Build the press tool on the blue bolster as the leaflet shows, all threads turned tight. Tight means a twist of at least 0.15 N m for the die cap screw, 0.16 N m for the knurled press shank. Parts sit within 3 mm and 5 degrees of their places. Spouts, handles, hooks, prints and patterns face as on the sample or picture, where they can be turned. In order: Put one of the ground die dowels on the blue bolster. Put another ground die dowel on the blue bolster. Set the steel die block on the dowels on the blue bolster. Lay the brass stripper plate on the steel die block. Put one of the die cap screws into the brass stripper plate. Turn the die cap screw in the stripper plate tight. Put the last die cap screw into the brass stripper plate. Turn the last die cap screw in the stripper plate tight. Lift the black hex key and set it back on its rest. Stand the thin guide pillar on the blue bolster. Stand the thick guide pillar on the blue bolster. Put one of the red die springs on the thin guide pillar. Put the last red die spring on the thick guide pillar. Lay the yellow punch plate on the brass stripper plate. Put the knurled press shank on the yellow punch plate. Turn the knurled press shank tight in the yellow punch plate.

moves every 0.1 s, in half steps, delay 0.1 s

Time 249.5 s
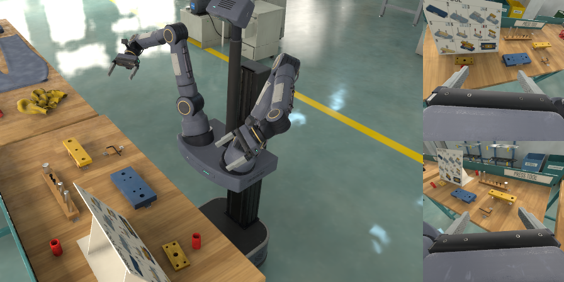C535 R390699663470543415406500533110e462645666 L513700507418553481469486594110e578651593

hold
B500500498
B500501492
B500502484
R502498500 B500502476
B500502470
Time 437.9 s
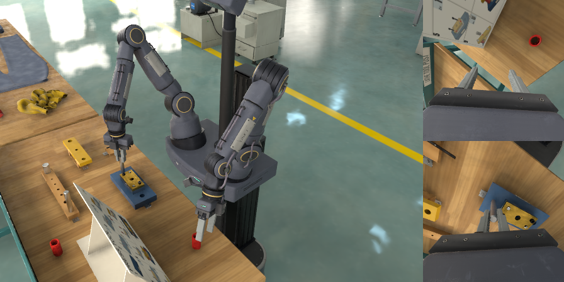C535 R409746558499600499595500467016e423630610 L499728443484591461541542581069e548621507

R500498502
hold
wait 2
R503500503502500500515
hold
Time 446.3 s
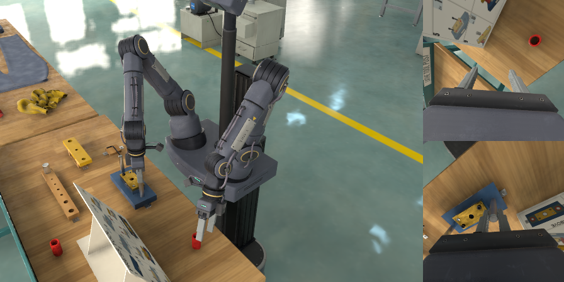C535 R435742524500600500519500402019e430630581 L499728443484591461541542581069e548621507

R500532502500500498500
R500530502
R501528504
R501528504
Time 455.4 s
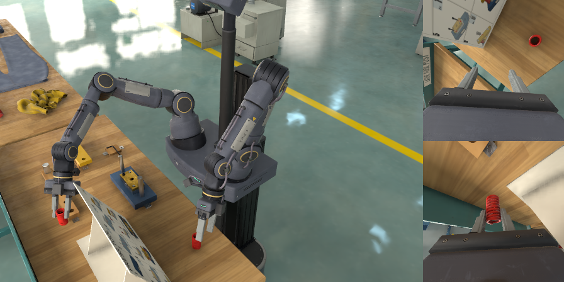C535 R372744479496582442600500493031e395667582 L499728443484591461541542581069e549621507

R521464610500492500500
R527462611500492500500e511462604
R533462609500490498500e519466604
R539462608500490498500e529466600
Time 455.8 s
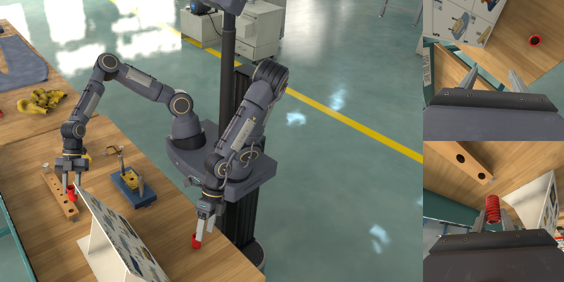C535 R375738499498582442600501498031e397657604 L499728443484591461541542581069e548621507

R546462604500490500500e540462595
R553462600500490500500
R557464599500490500500
R561464596500490498500
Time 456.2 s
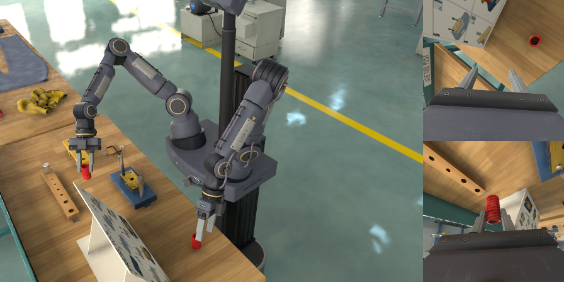C535 R385730523503582442600501506031e406648624 L499728443484591461541542581069e548621507

R564462593500490498500
R562464584500490500500
R558468578500492500500e594458547
R557478574500492500500
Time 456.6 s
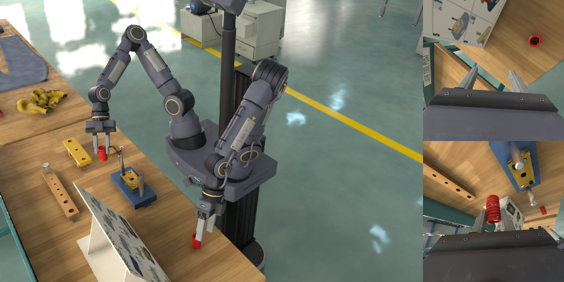C535 R398723542506582443599501512031e422639640 L499728443484591461541542581069e548621507

R556492571500490498500e575486545
R541510552500492498500e535508543
R519528528500494500500
R506532507
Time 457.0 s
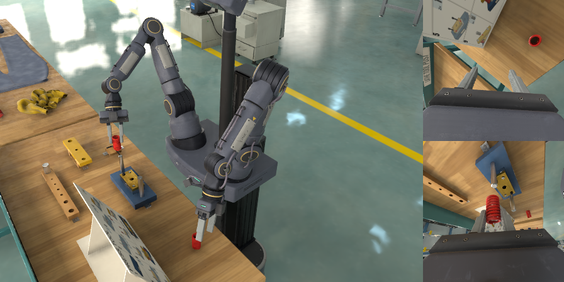C535 R409721556510582443598500518031e437636648 L499728443484591461541542581069e548621507

R500524500
R500512500
hold
hold
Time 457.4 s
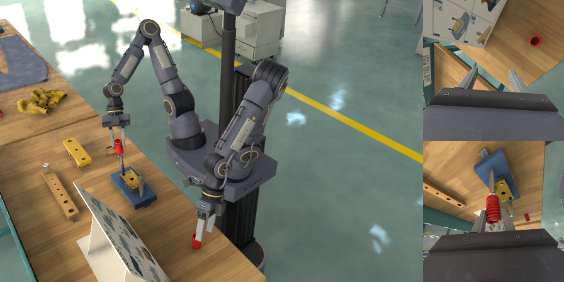C535 R409726556511582444598500519031e433638649 L499728443484591461541542581069e548621507

R502498501
R502508500
R503516497
R503518497
R502518501
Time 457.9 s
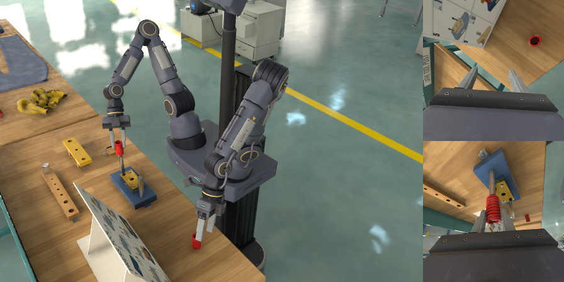C535 R409729556511582444598500519031e432638648 L499728443484591461541542581069e548621507

R502528501
R500540502
R500554502
R502564501
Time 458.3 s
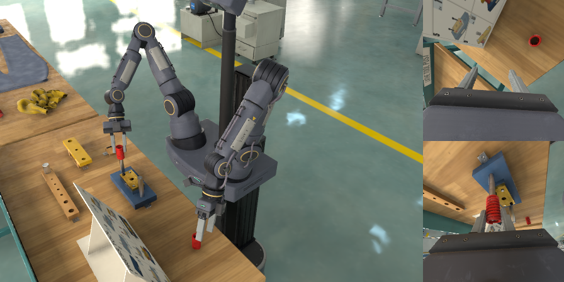C535 R409735556511582444598500519031e427641648 L499728443484591461541542581069e548621507

R502568501500500500500
R502564501
R503550503500500500500
R503534503
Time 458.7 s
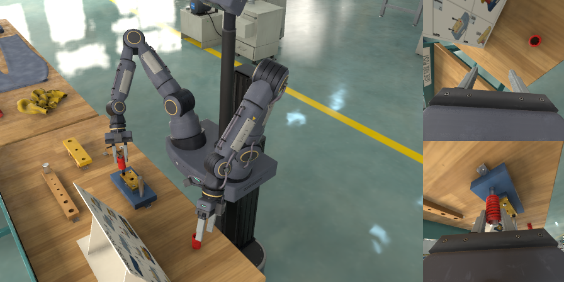C535 R409749556511582443598500519031e416649646 L499728443484591461541542581069e548621507

R502520501
R500512502
R500506502
hold
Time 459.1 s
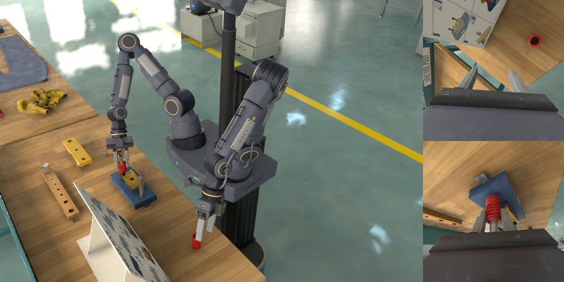C535 R409754556511582443598500519031e412652644 L499728443484591461541542581069e548621507

R502500501
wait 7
R502500500500500500515
hold
hold
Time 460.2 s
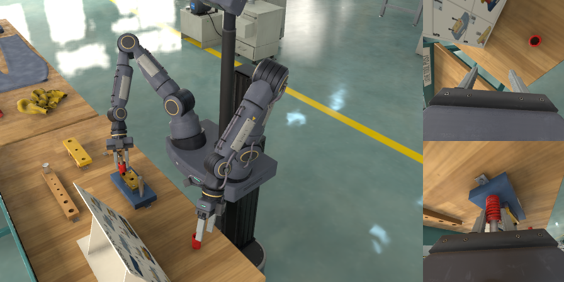C535 R409755556511582443598500519031e412652644 L499728443484591461541542581069e548621507

hold
hold
hold
R502498501
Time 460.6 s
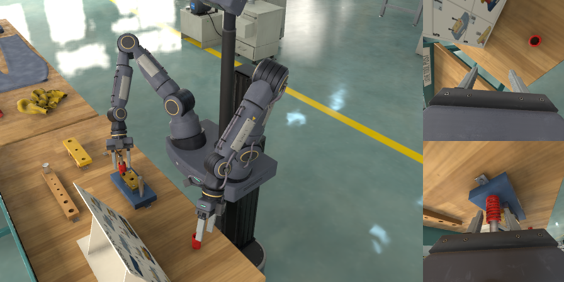C535 R409755556511582443598500519046e412652644 L499728443484591461541542581069e548621507

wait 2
R502474501 L498500515501504494484
R500446502 L493502529501510485500
R500418502 L488508542500514475500
R500402502 L486514551503516468500
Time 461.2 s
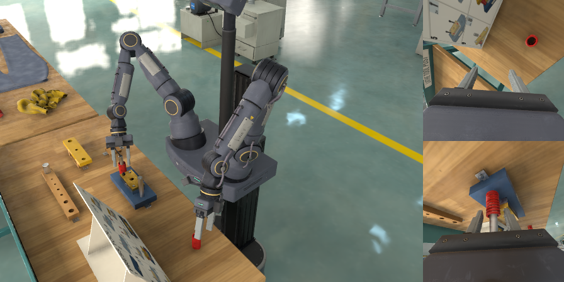C535 R409750556511582443598500519046e416649646 L498729446487591462546540579067e548621507

R497406505510496506500 L486526551502518467500
R492424510521490509532 L488534544502520467500
R472458519530486513500 L491546537502520467500
R446494532532486515500 L490552535502520467500
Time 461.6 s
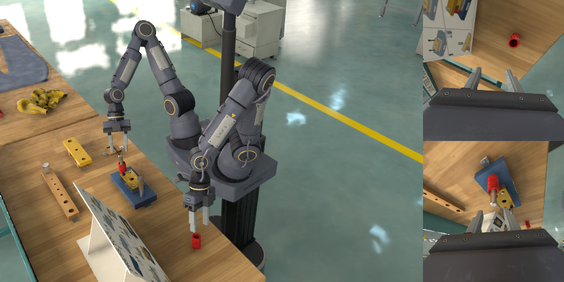C535 R408732557510586450597502522046e431636644 L495734456504593463563526573053e535620506

R429520540532486515500 L494554532502520467500
R424528543532486515500 L495552528503518468500
R423530546535486516500 L497540521503514477500
R423530546535488516500 L498528517502510483500
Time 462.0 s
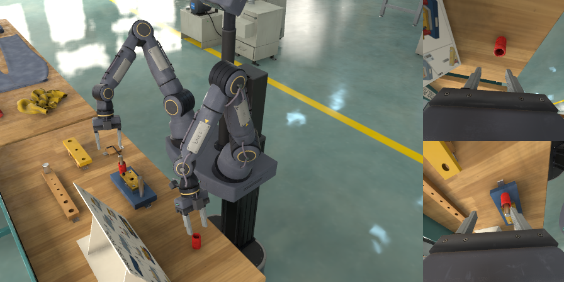C535 R395734565504596472594505533078e426636638 L493745462521590463577508563053e513624506

R425528545533488517500e450528481 L500518510502506489500
R427526545533486517500e452530481 L499510506501504494500
R425526545535486516500e455530476 L501504504
R424526543535486516500e456532472
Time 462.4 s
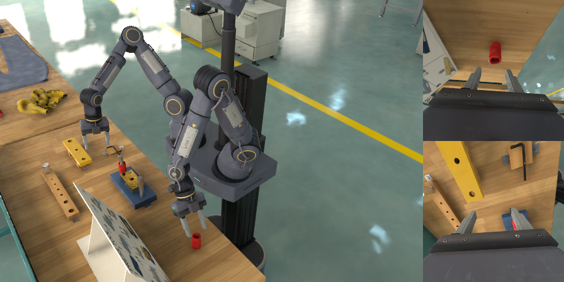C535 R379740574495600496590506544078e416641634 L492749464527588462581500559053e504627506

R424524541533486517500e458532473
R424524541533486517500
R428522540530488515500
R435520537528488514500
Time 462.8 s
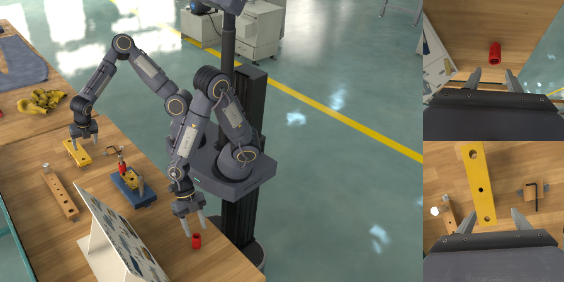C535 R362746583484597519584504554078e407648629 L492750465527588462581500558053e504627507

R449514529523490511500
R468510520516494508500
R481504513510496508500
R487502507
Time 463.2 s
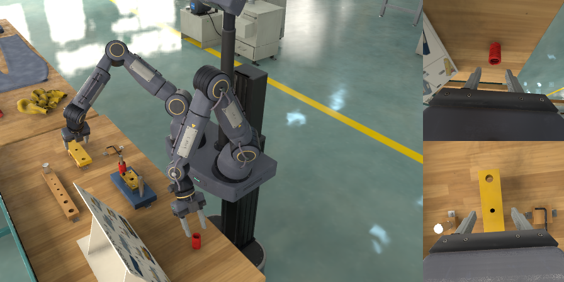C535 R351749590475591534580500560078e402653624 L492750465527588462581500558053e504627507

R495500503502498501500
L502500500
hold
hold
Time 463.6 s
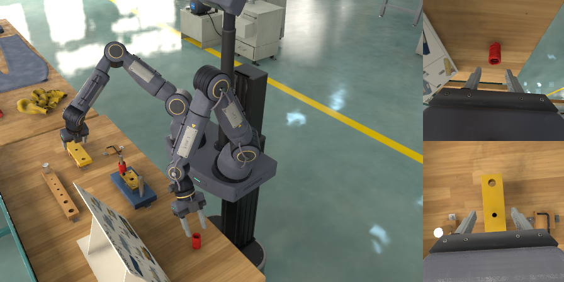C535 R349750591473589536579500561078e401654623 L492750465527588462581500558053e504627507

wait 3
L502500500
hold
hold
L502514500
L504532501
R502498500 L504542501
L504540501
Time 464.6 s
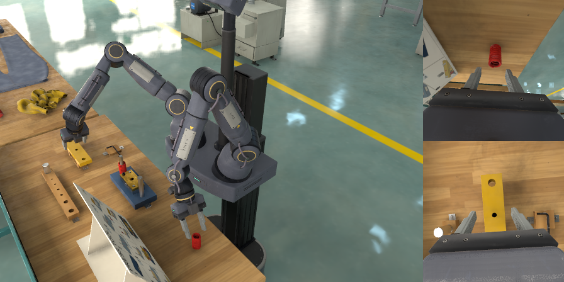C535 R349750591473589536579500561078e401653623 L492753464527588462581500558053e500629506

L504532501
L502526501
L502518500
L502512500
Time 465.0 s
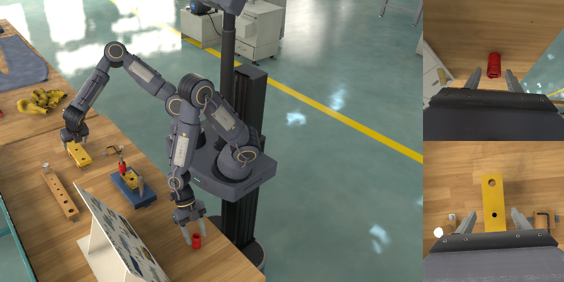C535 R349750591473589536579500561078e401653623 L493760465528588462581500558053e491634506

hold
L502502500
hold
L502500500500500500460
L502500501500500500460
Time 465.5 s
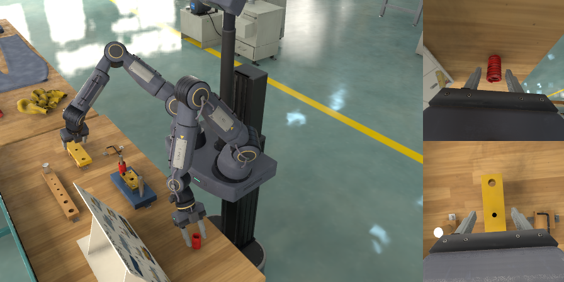C535 R349750591473589536579500561078e401653623 L492762464528588462581500558053e489635506

L502498501500500500460
hold
L502500500500500500460
L502500500500500502468
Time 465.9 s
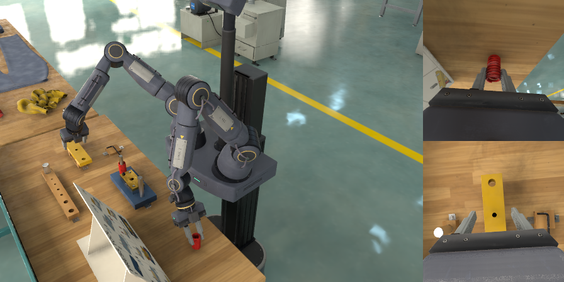C535 R349750591473589536579500561078e401653623 L492762465528588462581500558031e489635506

hold
hold
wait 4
L502476500500504500500
L496450501500510500500
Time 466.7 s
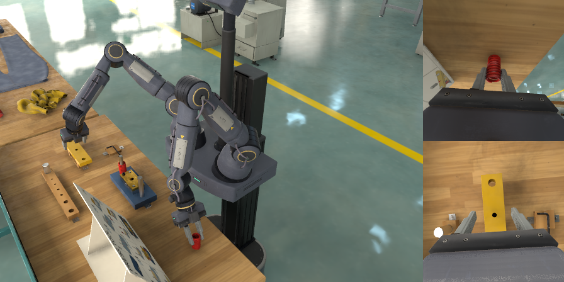C535 R349750591473589536579500561078e401653623 L492762465527588462581500558031e489635506

L472436513500518500500
L443434526500526500500
R502498500 L418440536500530500500
L410450543500528500500
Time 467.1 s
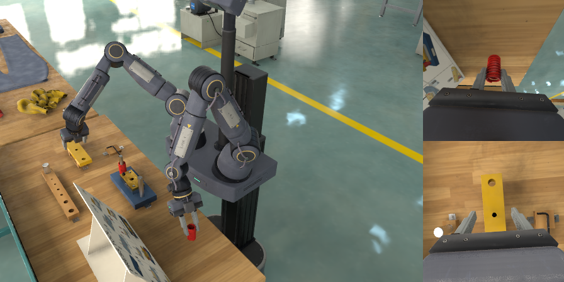C535 R349750591473589536579500561078e401653623 L486750467522589459588500548031e501627509

L403454549500530500500
L406456552500530500500
L410454559500530500500
L415454566500530500500
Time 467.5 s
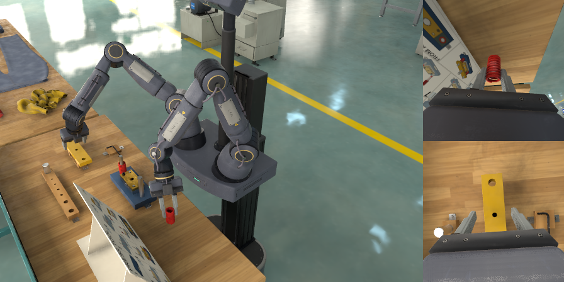C535 R349750590473589536579500561078e401653623 L466740477513589455596500528031e504625514

L427454571500530502500
L433454578500532502500e505494519
L443454586500532500500e505494519
L449454593500530500500
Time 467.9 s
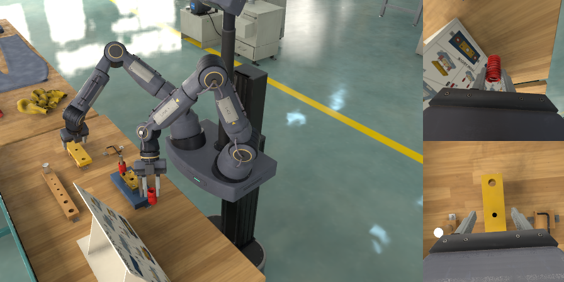C535 R349750590473589536579500561078e401653623 L451732490504589454600500509031e504624519

L455456595500528502500
L457460595500528502500
L462472588500530500500
L468492572500528500500
